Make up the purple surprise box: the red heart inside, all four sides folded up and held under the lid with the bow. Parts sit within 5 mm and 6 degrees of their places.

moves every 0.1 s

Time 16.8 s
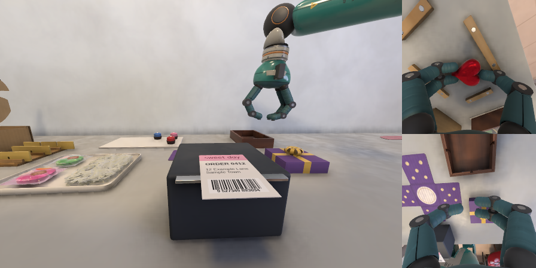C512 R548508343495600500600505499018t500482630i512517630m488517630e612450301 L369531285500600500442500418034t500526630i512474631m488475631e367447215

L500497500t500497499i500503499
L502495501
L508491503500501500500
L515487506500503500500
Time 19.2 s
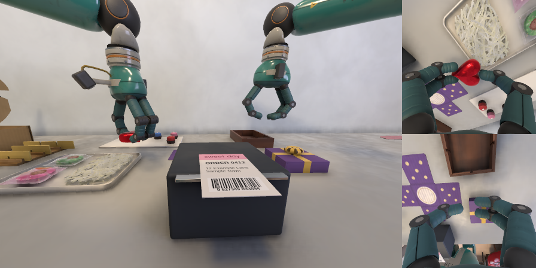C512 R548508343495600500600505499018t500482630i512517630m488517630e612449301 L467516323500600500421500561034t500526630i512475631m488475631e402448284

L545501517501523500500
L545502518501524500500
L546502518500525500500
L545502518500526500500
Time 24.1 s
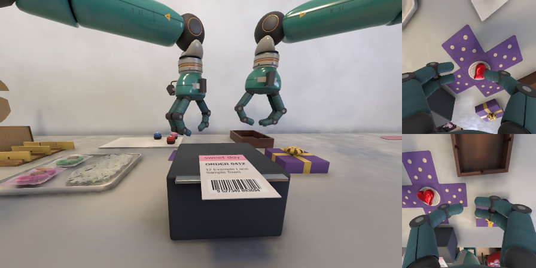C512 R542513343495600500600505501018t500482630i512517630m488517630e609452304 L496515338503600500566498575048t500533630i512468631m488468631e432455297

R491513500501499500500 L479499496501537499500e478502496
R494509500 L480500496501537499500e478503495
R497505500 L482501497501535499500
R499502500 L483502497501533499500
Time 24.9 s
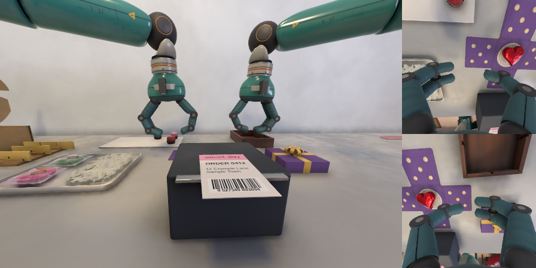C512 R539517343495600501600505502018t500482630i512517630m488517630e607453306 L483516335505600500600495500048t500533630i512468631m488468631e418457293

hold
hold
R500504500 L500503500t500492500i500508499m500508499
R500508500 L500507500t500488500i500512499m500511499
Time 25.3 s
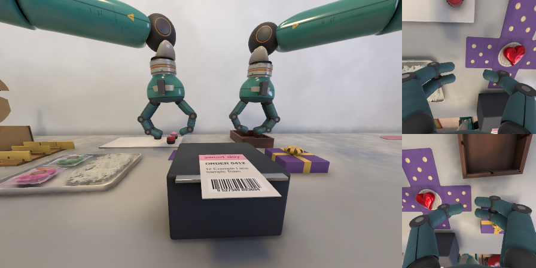C512 R539518343495600501600505502018t500482630i512517630m488517630e607454306 L482517335505600500600495500042t500530630i512471631m488471631e418457293

R499514500 L500511499
R499518501 L500512499t500499499i500501499m500501499
R500519501 L499513499t500495497i500504498m500504498
R500519501 L499514499t500499500i500505500m500505500
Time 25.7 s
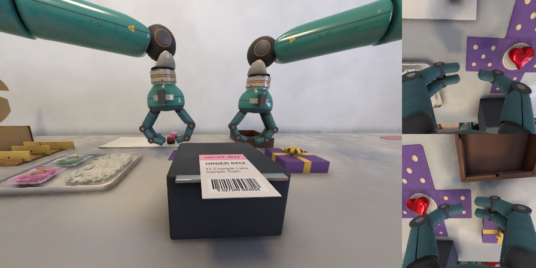C512 R539526343495600500600505502018t500482630i512517630m488517630e606456307 L482523335505600500600495500027t500522628i512478630m488478630e418460293

R500517500 L500515500i500504501m500504501
R500514500 L500516500t500498501i500503501m500504501
R499512500 L499516500t500499500i500501500m500501500
R499509500 L500515499t500493496i500506497m500506497
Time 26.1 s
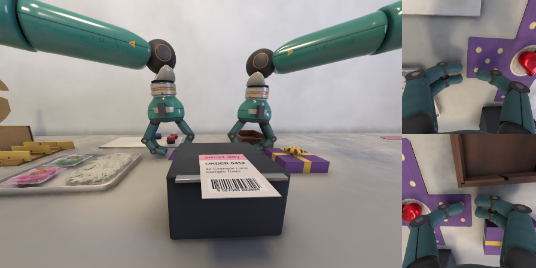C512 R539532343495600500600505502018t500482630i512517630m488517630e606459308 L482530335505600500600495500021t500520629i512482630m488482631e418464294

R500506500 L501511500t500498500i500501500m500501500
R500503500 L501506500t500497499i500503499m500504499
R498502500 L502503500t500501502i500498501m500498501
R496502500 L504502500i500498501m500498501
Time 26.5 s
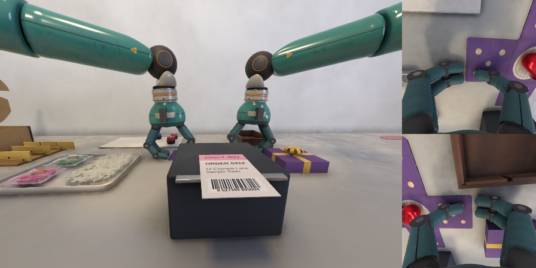C512 R535532344495600501600505501018t500482629i512517630m488517630e602459308 L479531336505600500600495499016t500517629i512484629m488485629e414465296

R495501500 L505501500i500498502m500497502
R495501500 L505501500
R497499500 L503499500t500501501m500498502
R499498500m500500501 L502498500i500499501
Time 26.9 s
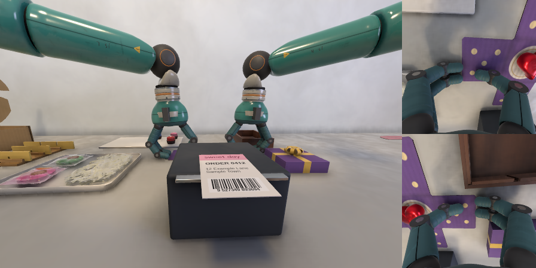C512 R537532344495600500600505502018t500482629i512517630m488517630e604460309 L484531335505600500600495500019t500518630i512482631m488482631e420465294

R500498500
hold
Li500501500m500501500
Li500501499m500501499
L499500500
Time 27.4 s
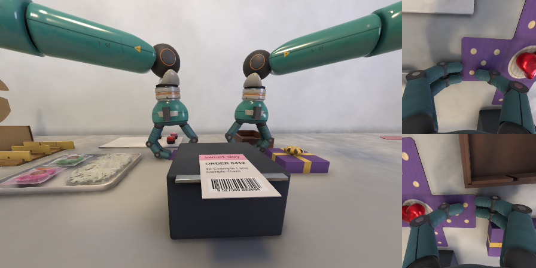C512 R537532344495600500600505502018t500482630i512517631m488517631e605460309 L484531335505600500600495500020t500519630i512482631m488482632e420465294

R502500500 L497500500
R505501500e504496497 L495501500
R504503500 L496503500
R501504500 L498504500
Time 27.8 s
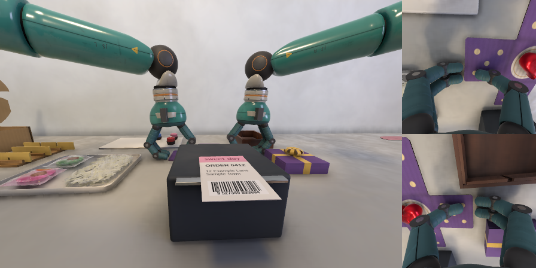C512 R538533343495600501600505502018t500482630i512517631m488517631e605460308 L483532335505600500600495500019t500519630i512482630m488482631e419466294

R498504500 L501504500
R496503500 L503503500
R495502500 L505503500
R495501500 L505502500i500500501
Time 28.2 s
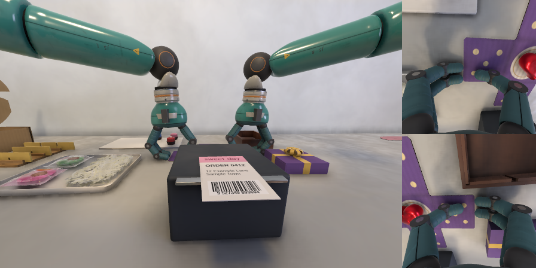C512 R534532344495600501600505501018t500482629i512517630m488517630e601459309 L480531336505600500600495499018t500518629i512483630m488483630e415465296

R497500500t500499500 L503500499
R498498500 L502498499
Lm500501501
Ri500499500
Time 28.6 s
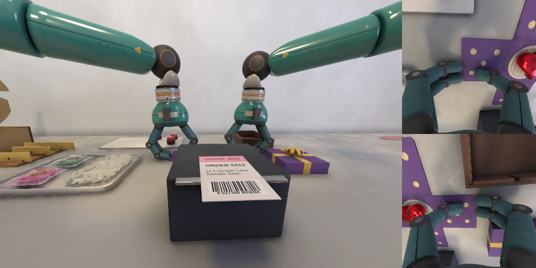C512 R536533343495600500600505502020t500481629i512518631m488518631e604460309 L484532334505600500600495500020t500518630i512481631m488482631e420466294

R499499500m500499499 Li500502500m500502500
Li500502499m500502499
Ri500498499
R502499499i500497499m500498498 L503498500i500503499m500503499
R504497499 L506497499
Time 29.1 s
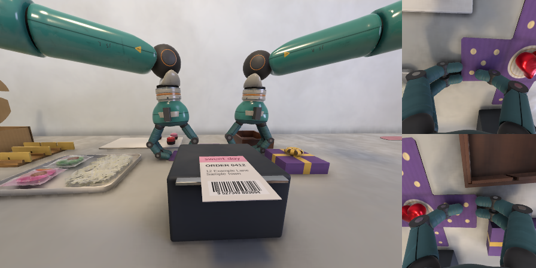C512 R537532343495600501600505502020t500481629i512518631m488518631e605460308 L485531334505600500600495500019t500519630i512482632m488482632e420465294

R505497499m500497498 L507497499i500503498m500503498
R504496498i500497499m500497499 L507496499
R501493499 L506492500
R498488500 L505487500
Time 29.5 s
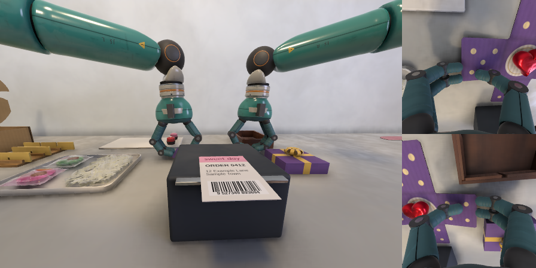C512 R539529343495600500600505502020t500481629i512518631m488518631e606459307 L487529334505600500600495500019t500519630i512482631m488482631e422464295

R495484500i500496498 L507484501i500503498
R492483499 L508483500m500503498
R490485499m500496499 L510484500i500504498
R488487500 L512486500m500504499
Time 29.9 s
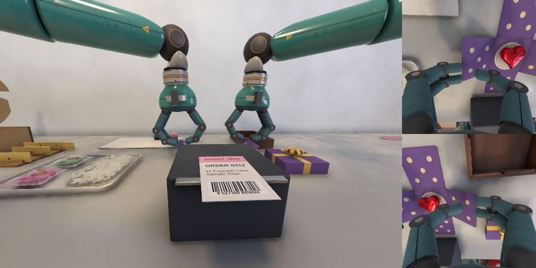C512 R536522343495600501600505502019t500481629i512518631m488518630e605456308 L490521334505600500600495500019t500519630i512482630m488482630e424461295

R489490499 L512489500
R490493499 L510493500i500503500
R495494499 L504495500i500503500
R502496500499500501500 L498496500500501499500
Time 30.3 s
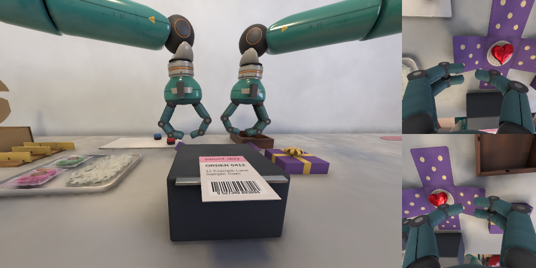C512 R533519343495600500600505502017t500481629i512515629m488515630e603455309 L493518334505600500600495500016t500519630i512485630m488485629e426459296

R513501501500500505500i500500501m500500501 L487500501500500495500i500500501m500500501
R521506501500500510500i500502501m500502501 L479505501500500490500i500498501m500498501
R519513500499500513500 L481513500500500487500m500497501
R513518501500500513500m500502500 L487518500499500487500
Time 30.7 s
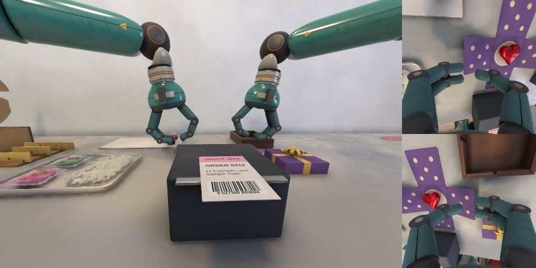C512 R540522343480598500598520502018t500481629i512516630m488516630e612456303 L486522334520598500598480499017t500518630i512484630m488484630e415463292

R507520501500500511500 L493520501499500489500i500499500
R504518501500500509500m500501500 L497519501500500491500
R502512500500500506500 L498512500500500494500
hold
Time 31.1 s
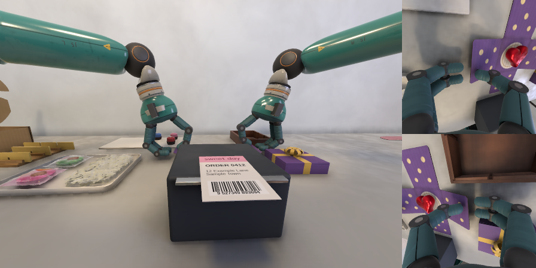C513 R542529343469595500595531502018t500481629i512517630m488517630e617459298 L485528334531595500595469500018t500518630i512483630m488483630e408470289

hold
hold
R500501500500500502500 L500503499500499496500
R500502500500499503500 L501505498500499492500
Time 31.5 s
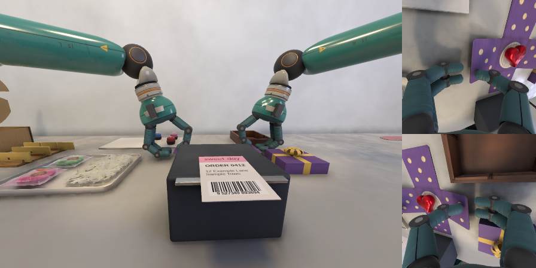C512 R541529343467594499594533502018t500481629i512517630m488517630e618459298 L485529334535594500594465500018t500518630i512483630m488483630e407471288

R498503500500499503500 L503505499500499494500
R494503500e497498503 L507503500e500504500
R491504499 L510503500e506499504
R489502499 L511502500e508497505
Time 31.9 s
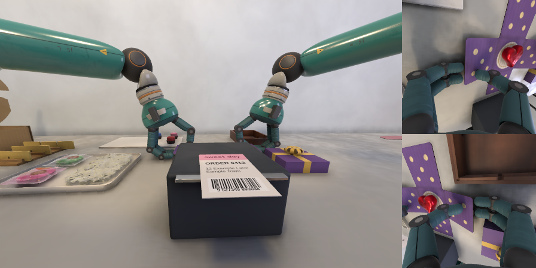C512 R538530343465594499594535503018t500481629i512517630m488517630e617459298 L488529334538592500592462501018t500518630i512483630m488483630e407473288

R490495500 L509496500
R492487500 L507488500
R491482500 L509482500
R488482499 L513481499
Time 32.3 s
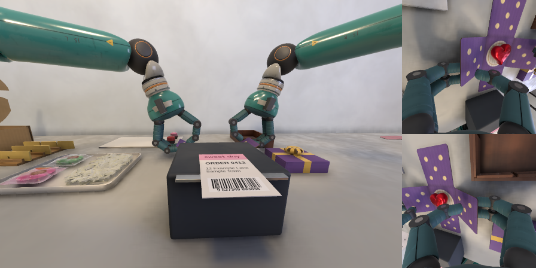C512 R534524343465594499594535503018t500481629i512517630m488517630e615458300 L492523334538592500592462501018t500518630i512483630m488483630e409470290

R485485499 L515483500
R483487499500500501500 L516486500
R482489500500500502500 L519489500
R481492500500500503500 L520492500
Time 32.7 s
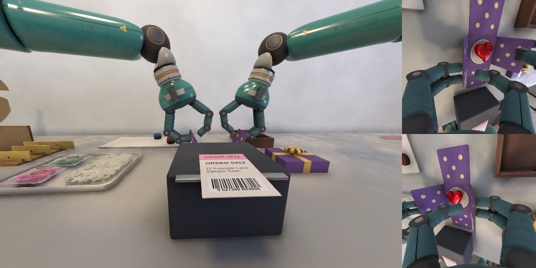C512 R527518342463593499593537503019t500481629i512517630m488517630e612457303 L500518334539592500592462501018t500518630i512483630m488483630e415467292

R482495500499500507500 L520494500500500495500
R482497500499500511500 L519497500500500490500
R483500499500500512500 L517500500500500489500
R486502499500500511500 L514502500500500490500
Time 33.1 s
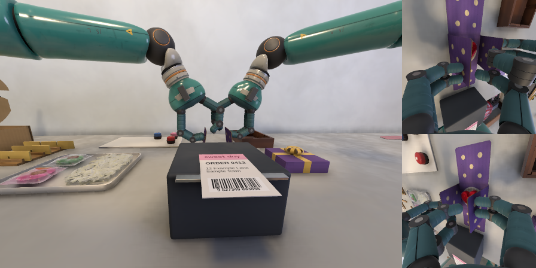C512 R519518342450586499586550502019t500481629i512517630m488517630e611459304 L508517334550587500587450501018t500518630i512483630m488483630e417470293

R490503500500500507500 L510502500500500493500
R493503500500500503500 L507502500500500496500
R496501500 L504502500
L501501500
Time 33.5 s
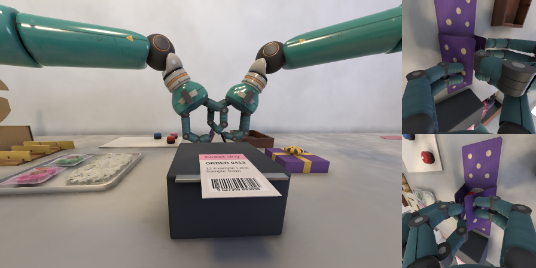C512 R516518342446584499584554502019t500481629i512517630m488517630e611461304 L511517334555584500584445501018t500518630i512483630m488483630e417473293

R504499500500500496500 L496499500500500505500i500499501
R509499500500500490500 L491498500500500510500
R512499501501498483500 L489499499500499517500
R512499502501495478500e480487514 L488500498499496522500
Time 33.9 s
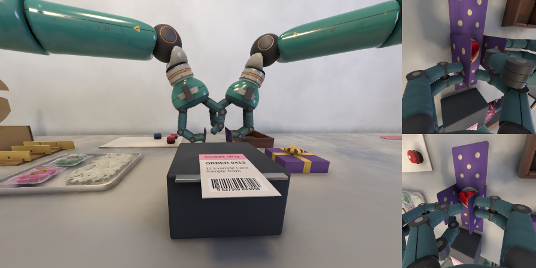C512 R520518342462593498592538505019t500481629i512517630m488517630e608459306 L506517333538593500593462502019t500519630i512482631m488483630e420468294

R507499504502488481500 L492499497499488519500i500500499
R501499506502481488500 L498500494499480512500
R496501506501475494500 L503501492499475506500
R493500507500471498500 L506500493499472502500
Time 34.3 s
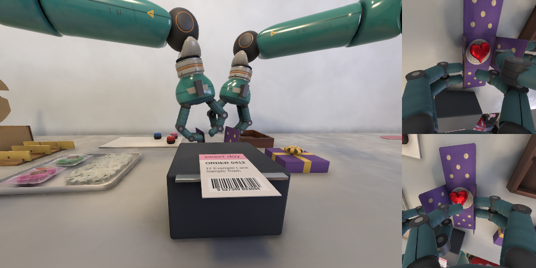C512 R521518345479597492591522535019t500481629i512517630m488517630e599457312 L506517331521597507592477532019t500519630i512482630m488483630e426460296

R492500506500470500500 L508500493499470500500
R491500505500471501500 L509500494500470500500
R491500504500471500500 L509500495500470500500
R491500504501470500500e479500509 L510500496500470500500e514489501
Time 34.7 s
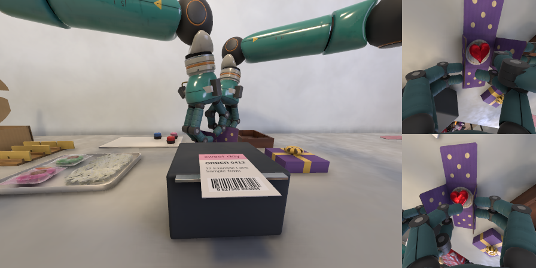C512 R517518347485597483567523571019t500481629i512517630m488517630e590460316 L509517329516597516568477569019t500519630i512482630m488483630e429457296

R490500503501470500500 L510500497499471500500e517490502
R490500501500471500500 L510499498499471500500
R489500500500471500500 L509500499500470500500
R489500499500470501500 L510500500500470500500
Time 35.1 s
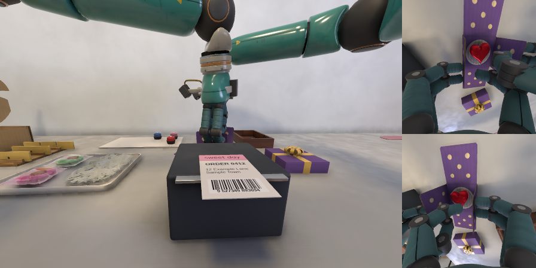C512 R513518347493597479529522593019t500481629i512517630m488517630e581460319 L514517328508597521532477592019t500519630i512482630m488483630e437454297

R490500498500471501500 L510500502500471500500
R491500498501473500500 L510500502500472500500
R493501500502479500500 L508501499498478500500
R495501505503486500500 L505502495496486500500
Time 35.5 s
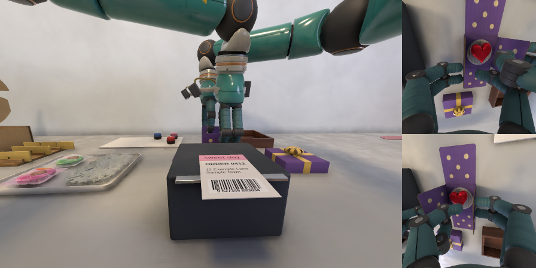C512 R510519347501598479494521598019t500481629i512517630m488517630e573461321 L517518328500598520496480598019t500519630i512482630m488483630e445453298

R496501513507493500500 L503501487493493500500
R497499519511498501500 L502499480490498500500
R500491519510503501500 L499492481490503499500
R505485515507508500500 L495485485493508499500
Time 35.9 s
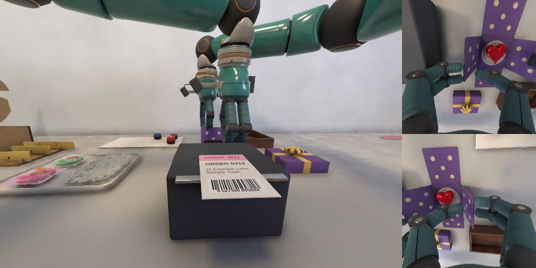C512 R509516355500600492493508599019t500481629i512517630m488517630e572460321 L517515321500600508496492600019t500519630i512482630m488483630e446454298

R512486511504518500500 L487486490496518500500
R518491507502525500500 L482491494498525501500
R513496503501518500500 L487496497499518500500
R505499501
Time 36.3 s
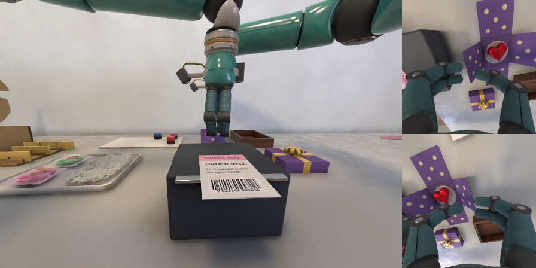C512 R514513358499600495520505598019t500481629i512517630m488517630e577457320 L512512318502600505522495597019t500519630i512482630m488483630e439453297

hold
R500500500
R502500499500503500500 L498500500500503500500
R512500500500516500500 L488500500500516500500
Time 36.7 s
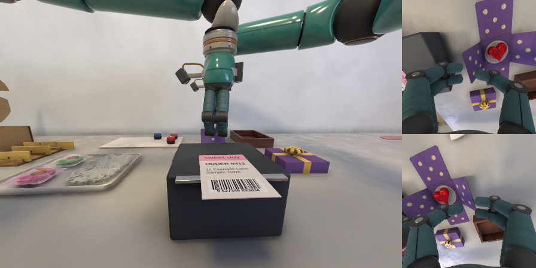C512 R515513357499600495525505597019t500481629i512517630m488517630e578457320 L511512318502600505527495596019t500519630i512482630m488483630e439453297

R523500500500531500500e522496494 L477500501500531500500
R529500498500537500500e528492491 L471500504500537500500
R530500494499538500500e531494488 L470500507500538500500
R530502489499538500500 L471502512501538500500
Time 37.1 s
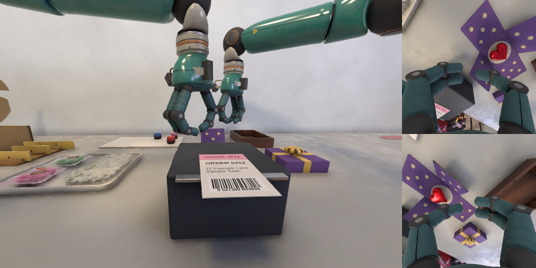C512 R528513356496600497572505569019t500481629i512517630m488517630e590455316 L498512320504600503573495568019t500519630i512482630m488483630e427455296

R529505485500538500500 L472505517501538500500
R527509480500538500500 L474508521500538500500
R525510477500536500500 L476509524500537500500
R519509481499528500500 L482509520500529500500
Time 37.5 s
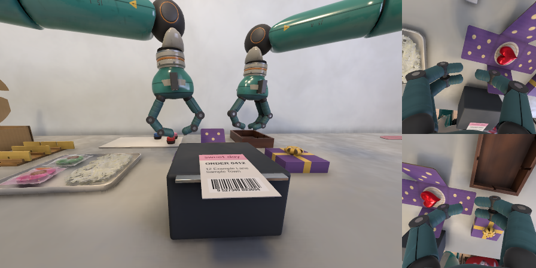C512 R539516347494600500597506523019t500481629i512517630m488517630e604454308 L487515329506600500598494520019t500519630i512482630m488483630e420459294

R511506487499519500500 L489506515501519500500
R505503493499510499500 L495503508501510500500
hold
R500500500500500500500
hold
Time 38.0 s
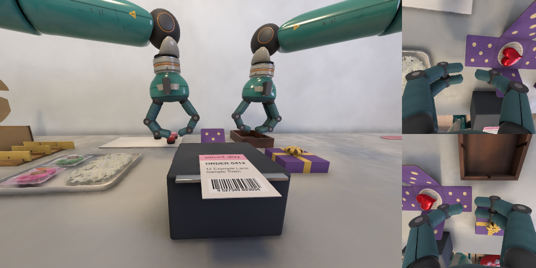C512 R541518344495600500599505510019t500481629i512517630m488517630e608454306 L485517332506600500600494507019t500519630i512482630m488483630e419460294

Rt500496500i500504500m500504500 L499500500
Rt500488501i500513500m500513500 L496499500
R499499500t500486502i500515501m500515501 L492497500
R497497499 L486494500
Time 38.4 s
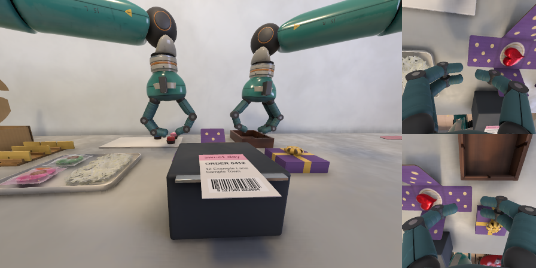C512 R541517344495600500599505510041t500470631i512529631m488529631e608454306 L483516332506600501600494507019t500519630i512482630m488483630e417460293

R493495498500499500500 L480492501e486493494
R485494496500498499500m500502500 L477492501e483492492
R478494494500497498500t500499499 L478492500
R471497493501496498500e478496513 L483494500
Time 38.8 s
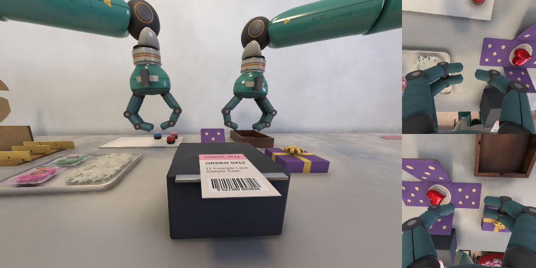C512 R533515342496600500599504513048t500467631i512532631m488532631e603453309 L474512332506600501600494507019t500519630i512482630m488483630e410457290

R467501492501496498500 L490496500
R465505492500496498500 L495498500
R467510492500496499500
R471513493500496499500
